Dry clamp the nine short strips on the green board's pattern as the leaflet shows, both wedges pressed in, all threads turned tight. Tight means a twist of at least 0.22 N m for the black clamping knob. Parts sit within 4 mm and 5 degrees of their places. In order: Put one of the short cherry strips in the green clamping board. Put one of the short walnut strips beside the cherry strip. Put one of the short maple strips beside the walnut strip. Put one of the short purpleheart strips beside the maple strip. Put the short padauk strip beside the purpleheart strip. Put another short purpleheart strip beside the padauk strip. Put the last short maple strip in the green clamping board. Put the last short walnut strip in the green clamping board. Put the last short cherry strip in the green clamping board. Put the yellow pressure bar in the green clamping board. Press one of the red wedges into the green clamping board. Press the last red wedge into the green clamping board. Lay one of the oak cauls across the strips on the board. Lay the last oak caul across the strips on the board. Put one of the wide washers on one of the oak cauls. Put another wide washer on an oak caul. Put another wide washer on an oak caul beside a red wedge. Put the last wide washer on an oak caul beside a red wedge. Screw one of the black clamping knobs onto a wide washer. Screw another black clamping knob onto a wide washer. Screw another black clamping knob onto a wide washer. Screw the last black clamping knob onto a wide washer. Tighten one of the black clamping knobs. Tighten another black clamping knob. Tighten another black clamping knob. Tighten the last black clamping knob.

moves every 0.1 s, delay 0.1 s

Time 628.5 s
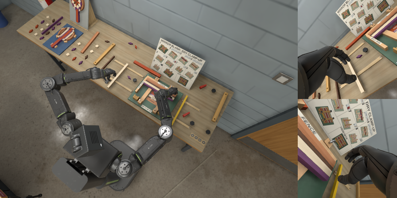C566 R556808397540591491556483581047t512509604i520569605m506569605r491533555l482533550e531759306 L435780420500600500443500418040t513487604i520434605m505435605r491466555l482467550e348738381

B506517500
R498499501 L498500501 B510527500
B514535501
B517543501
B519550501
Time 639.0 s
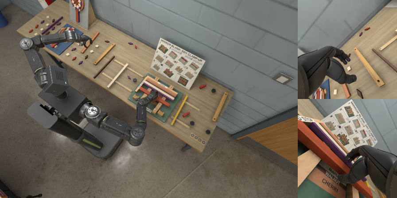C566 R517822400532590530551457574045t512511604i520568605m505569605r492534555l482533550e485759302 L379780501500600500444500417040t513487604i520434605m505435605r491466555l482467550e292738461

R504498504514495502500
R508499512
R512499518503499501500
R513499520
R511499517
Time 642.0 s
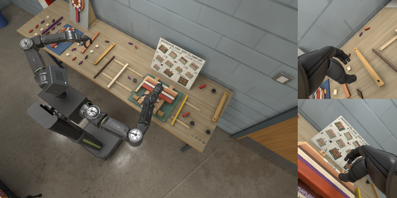C566 R527799407521591536542458581035t513516604i520564605m505563605r492534555l482533550e486756302 L379780501500600500444500417040t513487604i520434605m505435605r491466555l482467550e292738461

R528487512489481504500t501511498i500494499m500494499r500500498l500500498
R528487512489481504500t500499500i500499500m500500501r499500500l500500501
R527488513489481504500m500502501r500500501l500500501
R525488512489482504500
R517491509492487503500
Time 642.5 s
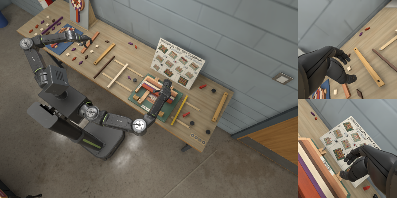C566 R541794412505597522516478596030t513518604i520561605m505561605r492533555l482533550e493754323 L379780501500600500444500417040t513487604i520434605m505435605r491466555l482467550e292738461

Ri500501500
hold
hold
hold
hold
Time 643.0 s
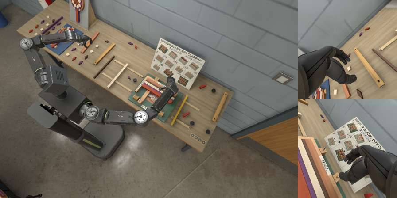C566 R544792414501599517508483598032t513517604i520562605m505562605r492534556l482533550e494753329 L379780501500600500444500417040t513487604i520434605m505435605r491466555l482467550e292738461

B501503503
B503508507
B506514512
B508520517
B510527522
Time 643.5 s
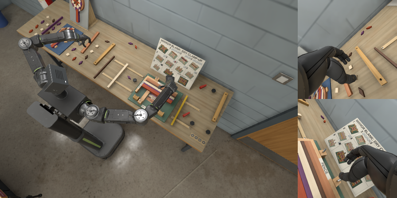C566 R542793420500599517507483598032t513517604i520562605m505562605r492534556l482533550e492753334 L375780503500600500445500416040t513487604i520434605m505435605r491466555l482467550e288738463

B512532527
B514537532
B515542536
B517547539
B519551543
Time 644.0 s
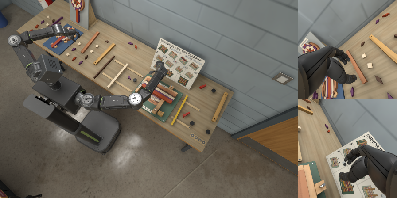C566 R522793454499599517496483598032t513517604i520562605m505562605r492534556l482533550e482753363 L347780519500600500455500411040t513487604i520434605m505435605r491466555l482467550e265738469

B520555547
B521559550
B522563553
B523565555
B523567556
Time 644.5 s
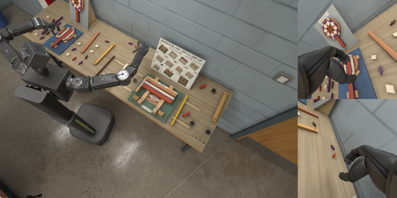C566 R481793506496599516479483596032t513517604i520562605m505562605r492534556l482533550e458753409 L298780539500600500471500404040t513487604i520434605m505435605r491466555l482467550e226738475

B523569558
B524570559
B524570559
B524570559
B524570559
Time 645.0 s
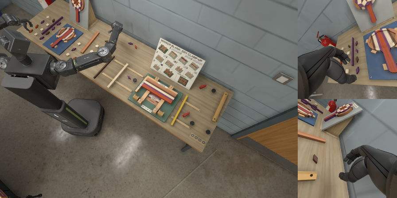C566 R414793562492599515457483588032t513517604i520562605m505562605r492534556l482533550e410753467 L227780551500600500495500400040t513487604i520434605m505435605r491466555l482467550e168738471

B524569558
B523567557
B523565555
B522562552
B521559550
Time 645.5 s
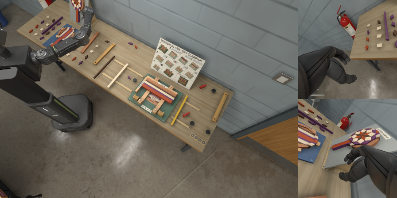C566 R344792597489599513439483577032t513517604i520562605m505562605r492534556l482533550e361753503 L164780547500600500516500401040t513487604i520434605m505435605r491466555l482467550e124738457

B519556547
B518552544
B517547540
B516542536
B514537531
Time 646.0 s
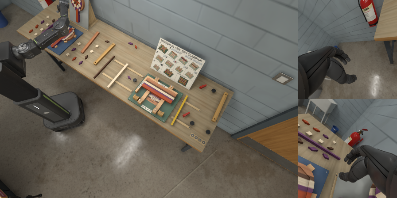C566 R290792612488599511428483567032t513517604i520562605m505562605r492534556l482533550e327753520 L119780536500600500531500405040t513487604i520434605m505435605r491466555l482467550e098738443

B512532527
B510526523
B508520518
B506515512
B503509507
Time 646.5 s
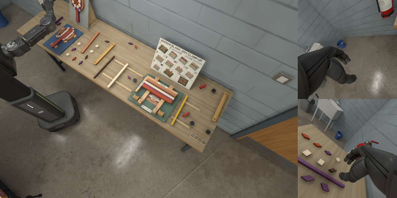C566 R253792618487599510421483559032t513517604i520562605m505562605r492534556l482533550e298753531 L092780525500600500540500408040t513487604i520434605m505435605r491466555l482467550e079738430

hold
hold
hold
hold
hold
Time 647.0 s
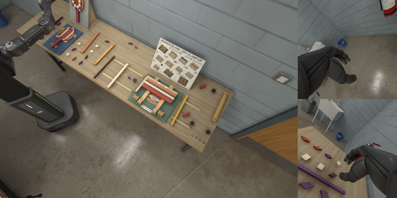C566 R251793619486599510421483559032t513517604i520562605m505562605r492534556l482533550e297753531 L090780524500600500541500409040t513487604i520434605m505435605r491466555l482467550e078738429

hold
hold
hold
R498518497500499500500
R494537496
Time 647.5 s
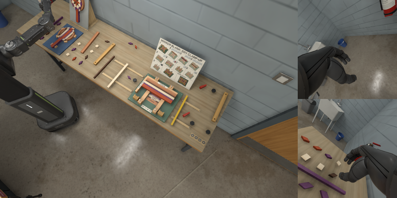C566 R251793619486599510421483559032t513517604i520562605m505562605r492534556l482533550e297754531 L090780524500600500541500409040t513487604i520434605m505435605r491466555l482467550e078738429

R492551496500498500500
R492554496501498500500
R492555495501498500500
R492552494501498500500
R495536495
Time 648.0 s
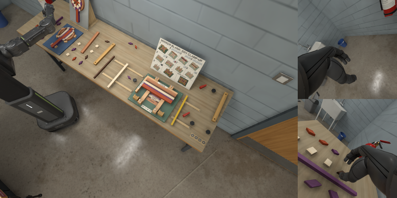C566 R248812618486599510419483557032t513517604i520562605m505562605r492534556l482533550e295761532 L090780524500600500541500409040t513487604i520434605m505435605r491466555l482467550e078738429

R497518497
hold
hold
hold
hold
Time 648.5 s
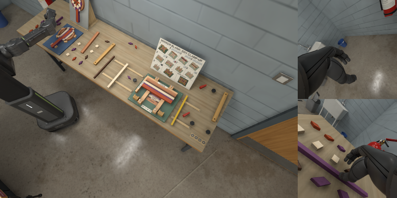C566 R247822617486598510419483556032t513517604i520562605m505562605r492534556l482533550e294765532 L090780524500600500541500409040t513487604i520434605m505435605r491466555l482467550e078738429

hold
R500509500e494502504
R500520500t500503500i500498500m500497500
R500526500t500505500i500492500m500495500
R500526499500500500500i500496500m500495500
R500521499t500504500i500496500m500495500
R500516498t500503500i500496500m500495500
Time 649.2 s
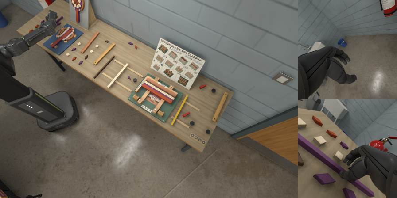C566 R247830617486598510419483556023t513521604i520556605m505557605r492534556l482533550e291769534 L090780524500600500541500409040t513487604i520434605m505435605r491466555l482467550e078738429

R500510498t500503500
Rt500501500i500499500m500499500
Rt500508498i500497499m500496498r500500499l500500499
Rt500503500i500497500m500497500l501500500
Rt500503500i500496500m500496500
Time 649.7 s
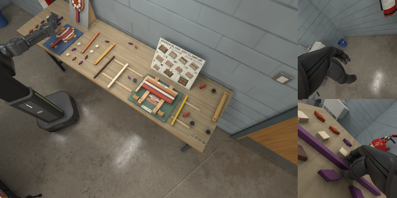C566 R246834617486598510419483556012t513527604i520552605m505551605r492534555l482533550e290771534 L090780524500600500541500409040t513487604i520434605m505435605r491466555l482467550e078738429

Rt500496501m500501501
Ri500496500m500502500
Rt500506498i499498499m500496498
Rt501516496i499495498m500492497r500500498l500500498
Rt502521492i498492496m500489495
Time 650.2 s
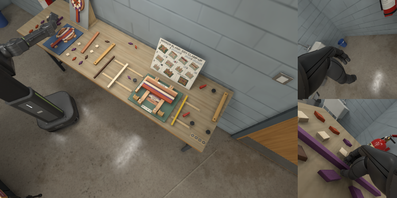C566 R246834617486598510419483556009t513527604i520549605m505549605r492534555l483533550e290771534 L090780524500600500541500409040t513487604i520434605m505435605r491466555l482467550e078738429

Rt502518493i499491496r500500497l500500498
Rt502518493i499490496m499490496l500500498
Rr500500498l500500498
Rr500500498l500500498
Ri498491497r500500498l500500498
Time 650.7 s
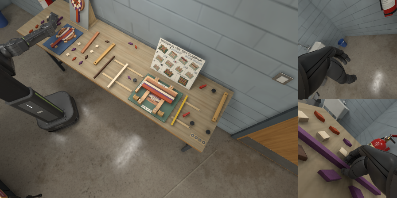C566 R246834617486598510419483556007t513528604i520548604m505548605r492533551l482533546e290771534 L090780524500600500541500409040t513487604i520434605m505435605r491466555l482467550e078738429

R501496499
R503480498r500501498l500501498
R506462496500501501500
R515449490500503501500
R524445484500504501500r499501499l500501499
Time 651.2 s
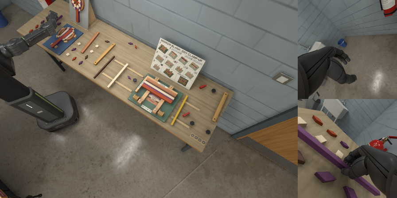C566 R249824616485598510420482557007t513528604i520548605m505548605r492534548l482534544e295766532 L090780524500600500541500409040t513487604i520434605m505435605r491466555l482467550e078738429

R534447479501506501500
R541451475501507501500
R544454473501508501500
R546455473500508501500r500501499
R546454473500508501500
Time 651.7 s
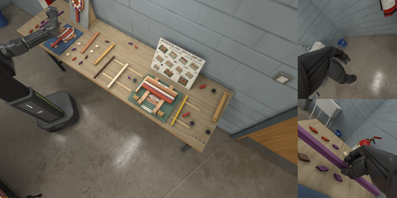C566 R265803606486598514426480565007t513528604i520548605m505548605r491535547l482535543e311757516 L090780524500600500541500409040t513487604i520434605m505435605r491466555l482467550e078738429

R546454473500508502500
R545454472501508502500
R546454472501508501500e519497464
R546454472500508501500e515501467 Le500501501
R543457474500507501500
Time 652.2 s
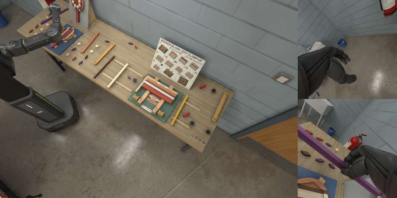C566 R285784595486598517435478573007t513528604i520548605m505548605r491536547l482535543e321754500 L090780524500600500541500409040t513487604i520434605m505435605r491466555l482467550e078738429

R530470482500505501500
R516485490
hold
hold
hold
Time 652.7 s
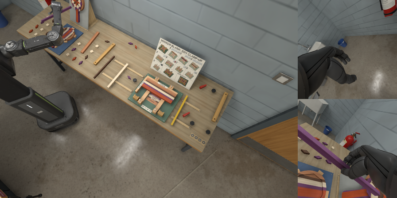C566 R293776591486597517439477576007t513528604i520548605m505548605r491536547l482535543e322754495 L090780524500600500541500409040t513487604i520434605m505435605r491466555l482467550e078738429

hold
hold
R500498498
R499498498
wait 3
B500499498
B500495493
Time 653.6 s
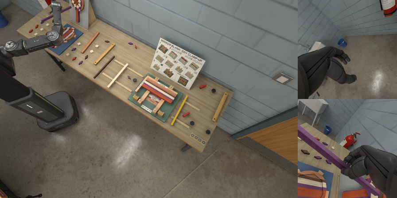C566 R293776590486597517439478576007t513528604i520548605m505548605r491536547l482535543e323754495 L090780524500600500541500409040t513487604i520434605m505435605r491466555l482467550e078738430

B500490485
B500484476
B500479468
B499474461
B499469454
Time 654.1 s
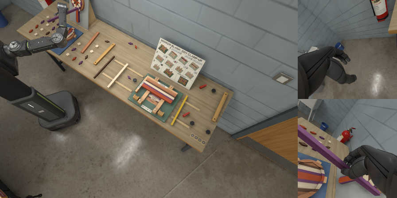C566 R316776585488597519446478581007t513528604i520548605m505548605r491536547l482535543e337754487 L108780539500600500531500405040t513487604i520434605m505435605r491466555l482467550e087738446

Rt503519493m499490495 B499464446
B499461440
B498457435
B497453430
B497451425
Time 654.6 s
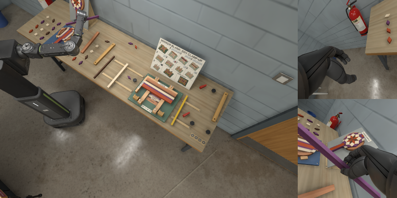C566 R362776567492597521464478591007t514528604i520548605m505547605r491536547l482535543e360754469 L149780563500600500512500401040t513487604i520434605m505435605r491466555l482467550e107738472

B497449422
B497447419
B497445417
B496444416
B496444416
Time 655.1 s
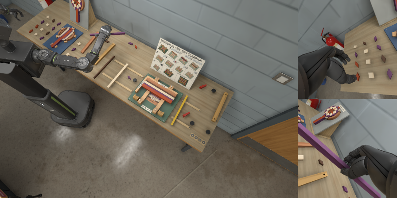C566 R422776523498597522492478597007t514528604i520548605m505547605r491536547l482535543e390754431 L217780582500600500482500402040t513487604i520434605m505435605r491466555l482467550e149738508

B496445416
B497446418
B497447420
B497449423
B497452427
